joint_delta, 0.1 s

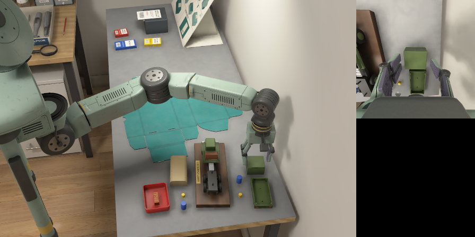R joints -4 98 89 59 83 95 62, 815 -287 62, 0 0 -100, 88 -47 0, 70. Torso joints 601. Base. Camera 145 -1025 1183, 33 64 -69, 88 -47 -2

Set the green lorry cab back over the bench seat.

R498490506506505490497500 B500500500
